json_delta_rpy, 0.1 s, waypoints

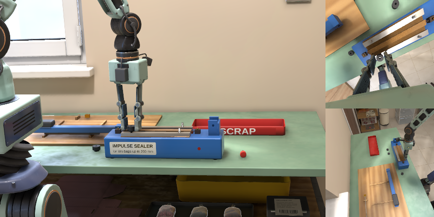R 359 -261 105, 0 1 -100, -25 -97 -1, 30. Base. Camera -1110 -613 504, 96 17 -23, 16 -99 -5

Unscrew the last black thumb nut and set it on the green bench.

{"arm": {"position": {"x": -0.9, "y": -0.9, "z": 0.5}, "rotation": {"roll": 0.0, "pitch": -0.1, "yaw": -2.0}, "grip": 0.12}, "base": {"forward": -0.1, "left": 0.0, "turn_left": 0.0}}
